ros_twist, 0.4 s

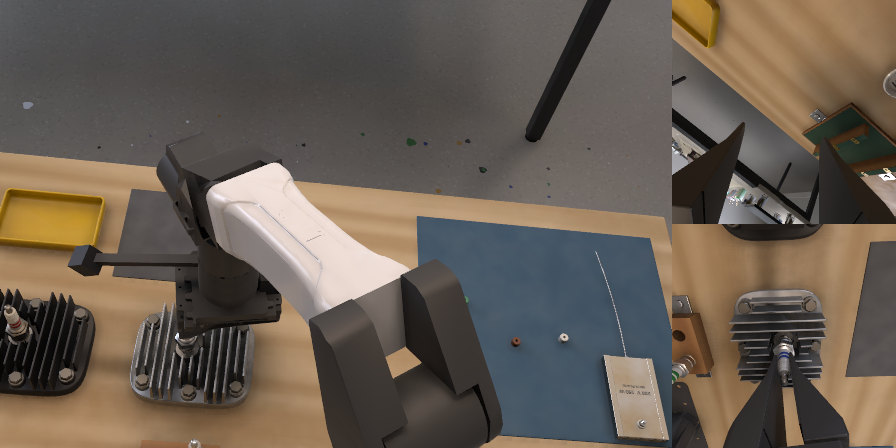R 249 -111 73, 0 1 -100, 97 23 0, 11. L 328 316 120, 49 -17 -85, -36 85 -38, 75. Camera -124 -212 832, 57 -5 -82, 9 -99 12

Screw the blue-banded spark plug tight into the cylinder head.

right_twist: {linear: {x: 0.002, y: 0.001, z: 0.004}, angular: {x: 0.01, y: -0.02, z: 1.06}}
right_gripper: {position: 0.026}
left_twist: {linear: {x: 0.000, y: 0.000, z: 0.000}, angular: {x: 0.00, y: 0.00, z: 0.00}}
left_gripper: {position: 0.075}
